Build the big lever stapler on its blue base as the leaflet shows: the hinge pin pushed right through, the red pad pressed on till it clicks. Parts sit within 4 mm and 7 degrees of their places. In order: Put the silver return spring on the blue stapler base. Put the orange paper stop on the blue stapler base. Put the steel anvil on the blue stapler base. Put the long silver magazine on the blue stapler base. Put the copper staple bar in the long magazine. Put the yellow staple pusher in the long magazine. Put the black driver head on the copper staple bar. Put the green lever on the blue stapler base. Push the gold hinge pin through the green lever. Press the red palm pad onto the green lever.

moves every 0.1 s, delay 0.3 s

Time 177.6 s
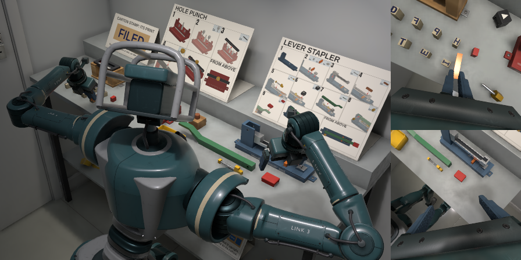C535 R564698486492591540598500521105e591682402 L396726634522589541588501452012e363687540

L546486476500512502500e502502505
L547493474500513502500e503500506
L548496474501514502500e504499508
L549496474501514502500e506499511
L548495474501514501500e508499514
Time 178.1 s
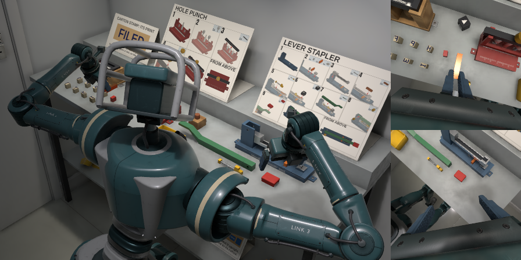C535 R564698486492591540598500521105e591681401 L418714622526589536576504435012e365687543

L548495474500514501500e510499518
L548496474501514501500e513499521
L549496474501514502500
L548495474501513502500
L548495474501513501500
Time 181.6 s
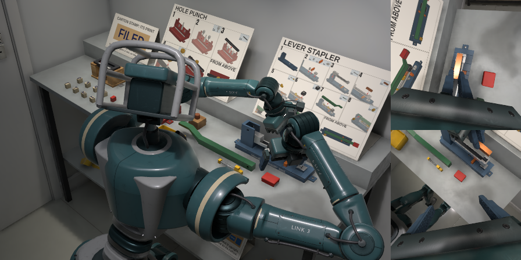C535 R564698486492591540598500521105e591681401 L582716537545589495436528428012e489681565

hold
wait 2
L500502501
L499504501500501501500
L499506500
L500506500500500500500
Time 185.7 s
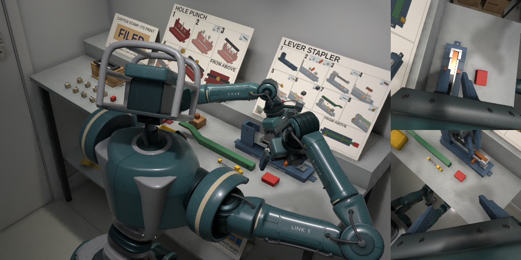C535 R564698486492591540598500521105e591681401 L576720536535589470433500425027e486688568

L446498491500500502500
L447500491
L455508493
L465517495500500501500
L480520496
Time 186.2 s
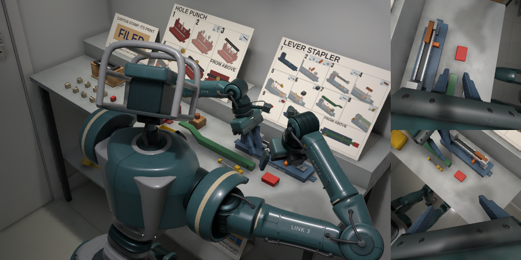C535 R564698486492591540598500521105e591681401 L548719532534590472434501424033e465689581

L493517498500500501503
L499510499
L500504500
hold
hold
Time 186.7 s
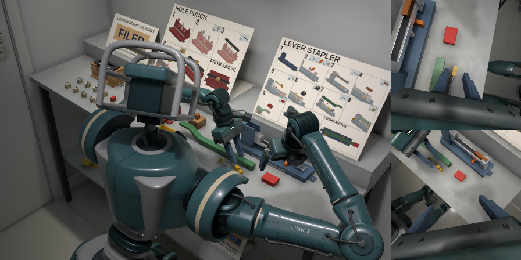C535 R564698486492591540598500521105e591681401 L538727530533590472435500424036e458694583

hold
L500507500500501500500
L501515500500502500500
L501520501
L500519500500501500500
L500515500
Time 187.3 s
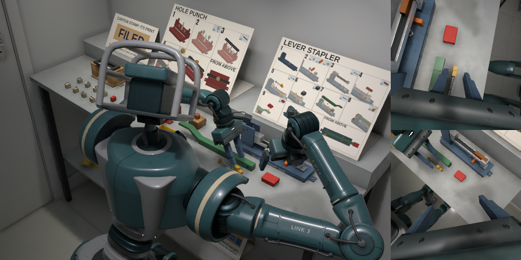C535 R564698486492591540598500521105e591681401 L538729530532590472434500425036e458696583

L500510500
L500505500
hold
hold
L500500500499500500464
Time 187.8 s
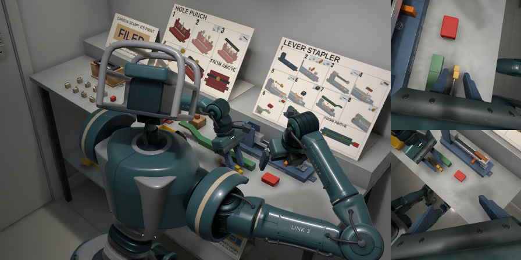C535 R564698486492591540598500521105e591681401 L538737530532590471433500426036e457699583

hold
L500500500500500500500
hold
L500500500
hold
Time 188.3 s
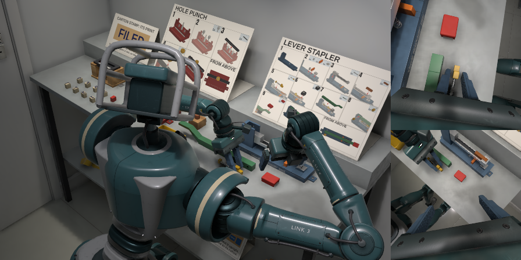C535 R564698486492591540598500521105e591681401 L538738530532590470433500426017e457699583

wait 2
L501487500
L502474501
L507463502501500499500
L513459504502500498500
L522459506504500497500
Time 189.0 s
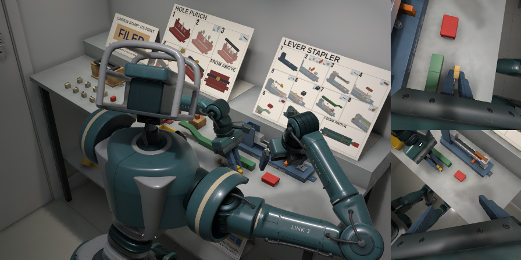C535 R564698486492591540598500521105e591681401 L539734530532590471433500426012e458697583

L529464508505500496500
L536472510506500495500
L541479512506499494500
L544483513506499493500
L544486513507500493500
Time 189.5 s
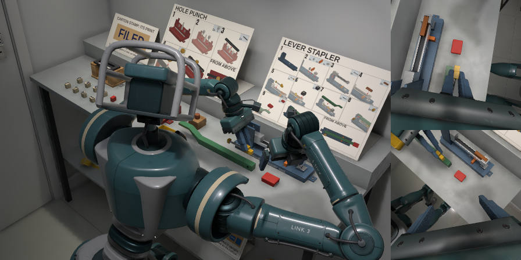C535 R564698486492591540598500521105e591681401 L547715533535590475433506426012e465687581

L541494513507500493500
L537504511506499494500
L525515508504499496500
L514522504502500497500
L506522502
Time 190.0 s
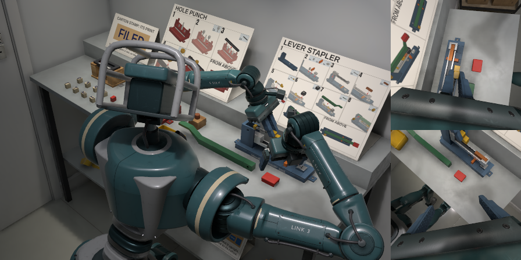C535 R564698486492591540598500521105e591681401 L572707540546588487435523428012e480681572

L501517500
L500509500
hold
hold
hold
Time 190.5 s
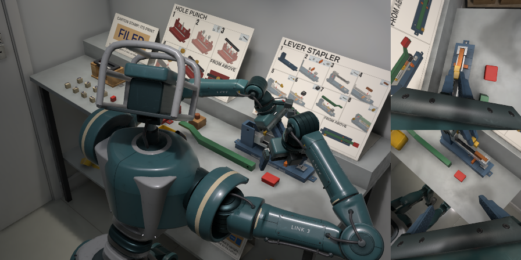C535 R564698486492591540598500521105e591681401 L577716542549586489436527428012e481685572

hold
L499507501
L498513502
L498515503
L498512502
L499509500
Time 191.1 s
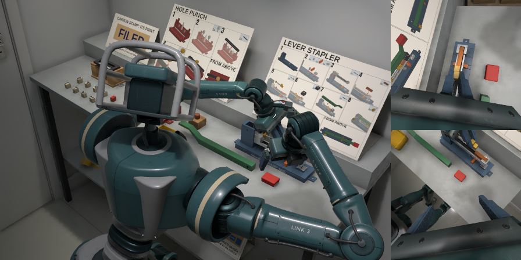C535 R564698486492591540598500521105e591681401 L577720542549587489436527428012e481687572

L500506500
L500504499
L499502499499500501500
L500502501495500505500
L501502502490500509500
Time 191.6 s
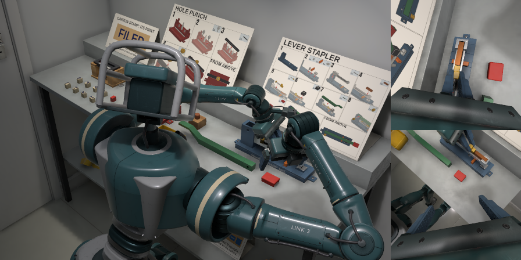C535 R564698486492591540598500521105e591681401 L576724543549587489436527428012e480689573

L501502501491500508500
L501501500495500504500
L501501500498500502500
L500501500498500502500
L500500500498500502500
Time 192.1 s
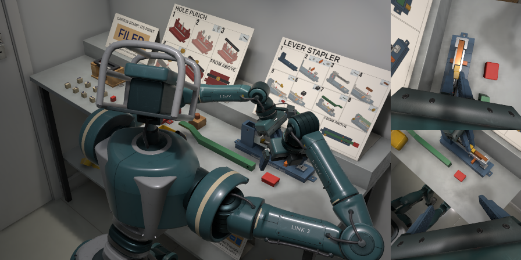C535 R564698486492591540598500521105e591681401 L577725543540589479434512426012e483690571

L501500500498500502500
L501501500497500503500
L501501500497500503500
L500501501498500502500
L500501501498500502500
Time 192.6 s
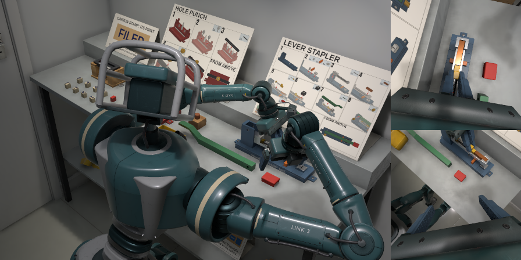C535 R564698486492591540598500521105e591681401 L577725543537590475434507426012e484690569

L500501500498500502500
L501501500
L501501500499500501500
hold
hold
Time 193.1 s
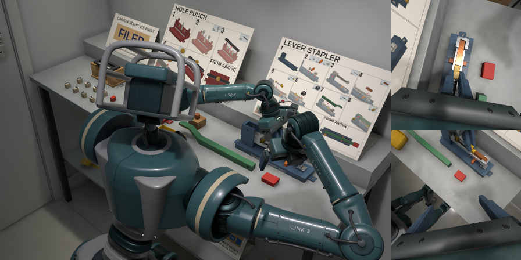C535 R564698486492591540598500521105e591681401 L577726543533590471433501425012e486690568

hold
hold
L500500500
L500499500500500500511
hold
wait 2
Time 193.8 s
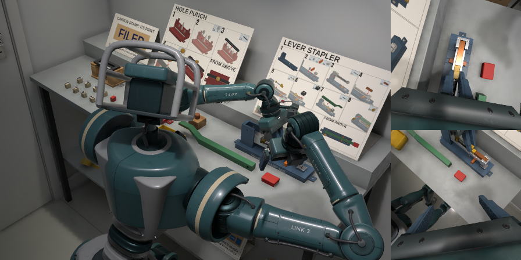C535 R564698486492591540598500521105e591681401 L577725543532590471433500425015e486690568

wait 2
L499485501
L498469503500499500503
L492458509500498500500
L483458516500497500504
L473466526500495500500
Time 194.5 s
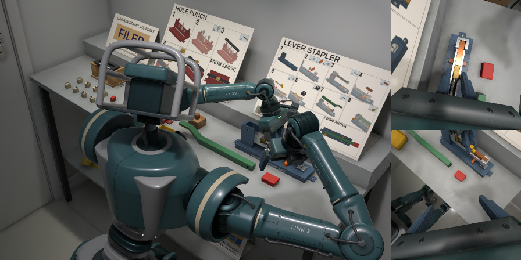C535 R564698486492591540598500521105e591681401 L577721543533590471433500425023e486687568

L466479533500493500503
L462490537500492500500
L461496538500492500504
L460499538499492500500
L460499538499492500504
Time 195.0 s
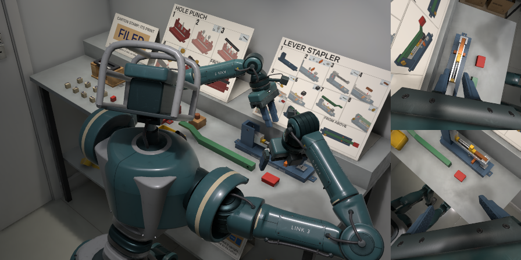C535 R564698486492591540598500521105e591681401 L564704556536590474441500419031e472681577

L461499538500492500500
L461499538500492501503
L460499538500492501500
L460499538500492500504
L460499538500492500500
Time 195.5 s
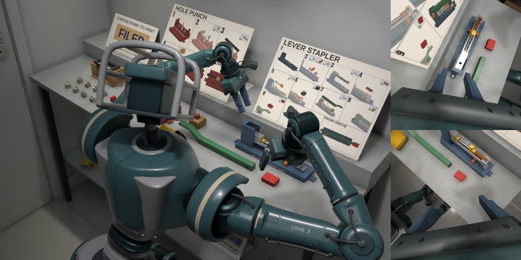C535 R564698486492591540598500521105e591681401 L542703576540589480454500411042e449683586

L461499538500492500503
L461499539500491500500
L461499539500491500504
L461499538500492500500
L460499538500492500503
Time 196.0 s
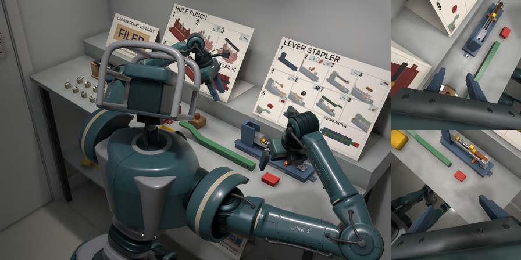C535 R564698486492591540598500521105e591681401 L520702596543589486468500405049e429685587

L460499538500492500500e477496496
L461499539500492500504
L461498539500492500500
L460498538500492500503
L460499538500491500500
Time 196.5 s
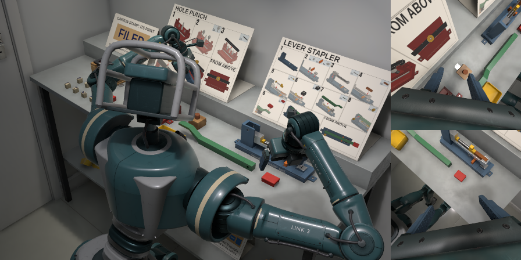C535 R564698486492591540598500521105e591681401 L498702617545589492483500401060e416685585

L461499538500491500503
L463499536501492501500
L467499532501493501500
L476499524500495500500
L485499516500497500500
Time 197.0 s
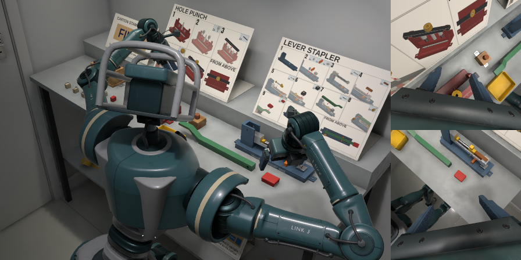C535 R564698486492591540598500521105e591681401 L477701637546589499499499400066e411684583

L493500508
L498500502
hold
hold
hold
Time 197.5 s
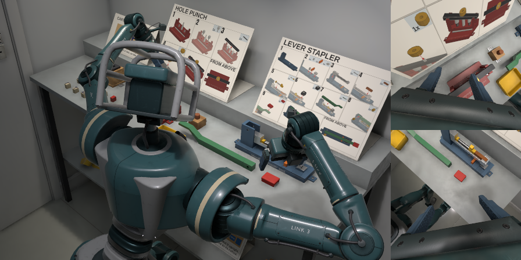C535 R564698486492591540598500521105e591681401 L467701646546589502505500400066e412682584

hold
B499504500
B499511500
B499518500
B500524500
B499529499
B499532499
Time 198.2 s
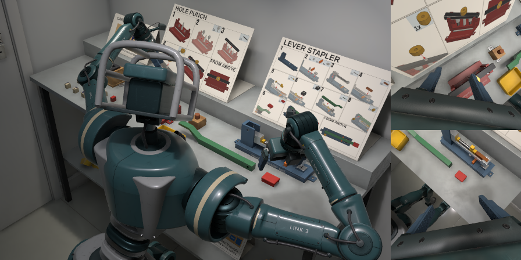C535 R562698487492591540598500521105e589681402 L466700647546589502505500400066e411682585

B499533500
B499532500
B499530500
B499526500
B500520500
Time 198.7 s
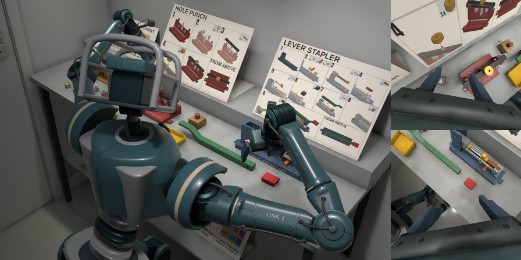C535 R550698497492591540598500521105e577681412 L454701657546589502505500400066e399682595

B500512500
B500505500
hold
hold
hold
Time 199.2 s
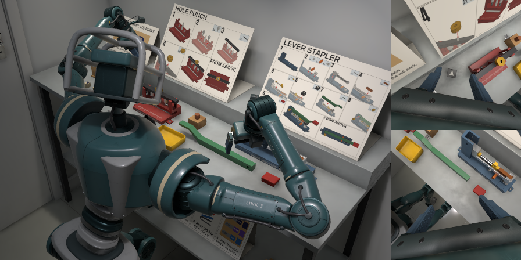C535 R540698505492591540598500521105e568681421 L444701666546589502505500400066e389682603

hold
L500512500
L500526500
L500538500
L500543499
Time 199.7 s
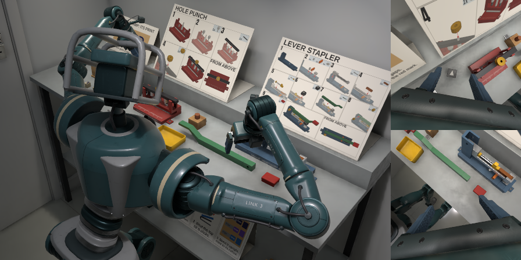C535 R540698505492591540598500521105e568681420 L444701665546589502505500400066e389683603

L500541499
L500536499
L500526500
L500516500
L500508500
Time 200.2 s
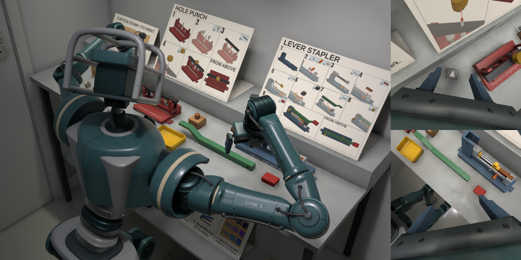C535 R540698505492591540598500521105e568681420 L444719665545589502505500400066e384690601

hold
hold
hold
hold
L500508502
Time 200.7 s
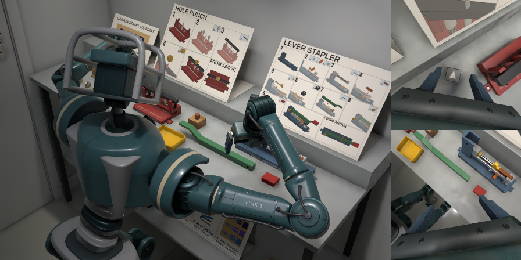C535 R540698505492591540598500521105e568681420 L444728665546589502505500400066e382692600

L500516503500500499500
L500521502
L499519501
L500515500
L500511500
L500506500
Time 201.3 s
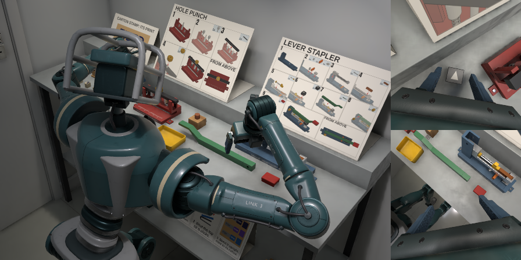C535 R540698505492591540598500521105e568681420 L444735666546589502505500400066e382695600

hold
hold
L500500500500500500460
L500500500500500500460
L500500500500500500460
L500500500500500500460
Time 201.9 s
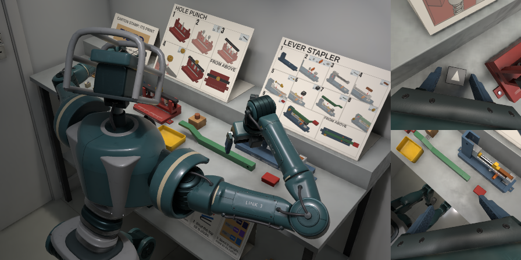C535 R540698505492591540598500521105e568681420 L444738666546589502505500400066e382696600

L500500500500500500460
L500500500500500500490
L500500500500500500490
L500500500500500500490
hold
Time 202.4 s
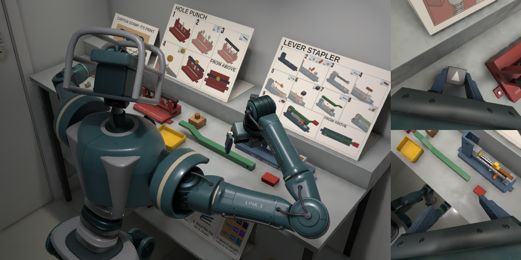C535 R540698505492591540598500521105e568681420 L444738666546589502505500400039e382696600

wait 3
L500485500
L501469499
L504457496500501501500
L508452493500502501500
L514451489501504501500
L520455483501505501500
L527463477502506501500
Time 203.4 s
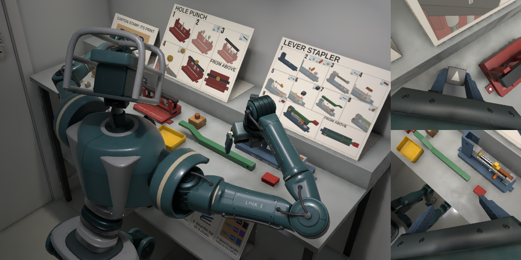C535 R540698505492591540598500521105e568681420 L445724665546589502504500400039e384691601

L532469473502507501500
L536477470502509502500
L538484468502509502500e516491504
L539489467502509501500
L539492466502510501500
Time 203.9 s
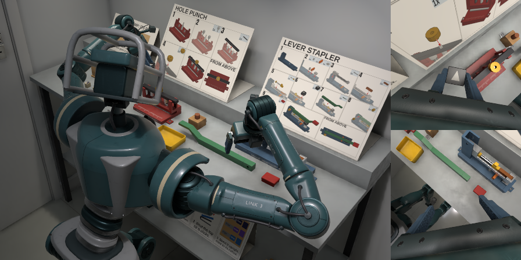C535 R540698505492591540598500521105e568681420 L457705655544590500495503400039e389686603

L540494466502510501500
L540494466502509502500
L539493466503509501500
L540493466503510501500
L540494466502510501500
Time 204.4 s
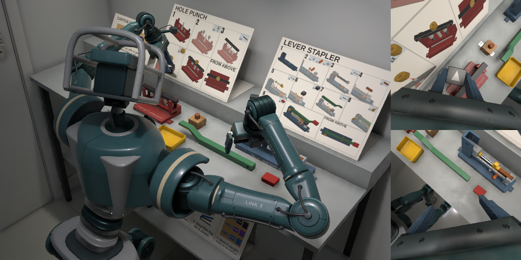C535 R540698505492591540598500521105e568681420 L480699636540591496475507403039e402683606

L540494466502509501500
L539493466503509501500
L539493466503510501500
L540494466503510500500
L540494466503509500500
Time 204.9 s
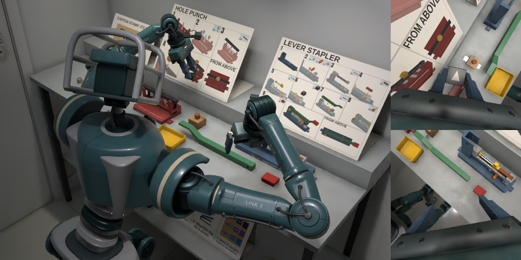C535 R540698505492591540598500521105e568681420 L502695618537593494459511410039e420679605

L539493466503509500500
L539493466503509500500
L537494469503508500500
L532494472503507500500
L524496480502506500500
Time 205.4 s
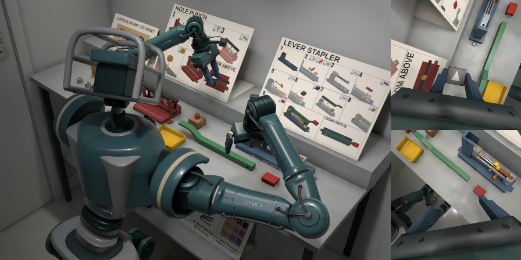C535 R540698505492591540598500521105e568681420 L524692600534594493443515419039e441674599

L515497487501504499500
L507499494
hold
hold
L500500500
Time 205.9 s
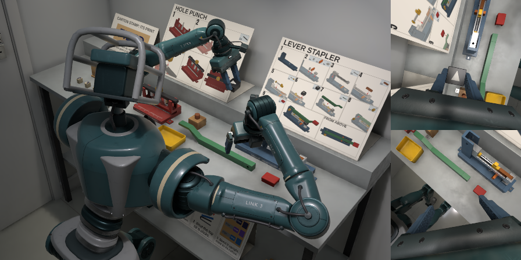C535 R540698505492591540598500521105e568681420 L537689588534594492435517426039e452671593

hold
B500498500
B499494500
B499490500
B498486500
B498483500
B498480500
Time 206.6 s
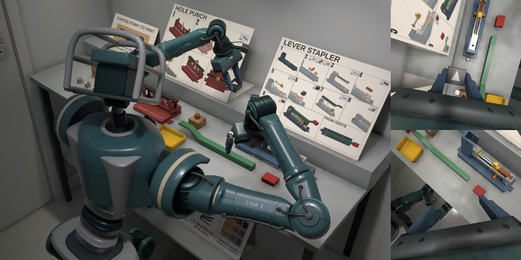C535 R541698504492591540598500521105e569681419 L539689587534594492435518426039e453671591

B498476500
B497473500
B496470500
B496468500
B496466500
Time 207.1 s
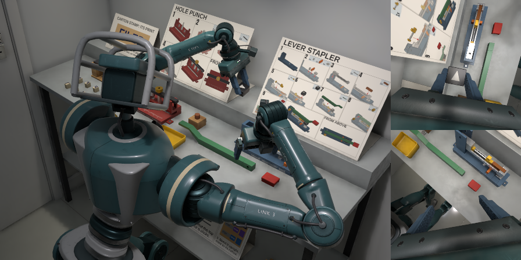C535 R549698496492591540598500521105e577681410 L546689579534594492435518426039e461671583

B496464500
B496463500
B496462500
B495462500
B495462500
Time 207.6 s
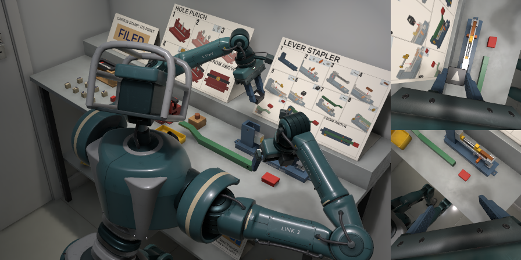C535 R561698482492591540598500521105e590681396 L558689566534594492435518426039e474671569

B495462500
B496462500
B496463500
B496465500
B496467500
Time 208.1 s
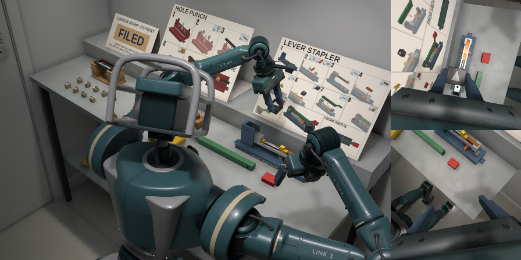C535 R575698467492591540598500521105e603681380 L572689550534594492435518426039e488671553

B497469500
B497472500
B497475500
B497478500
B498481500
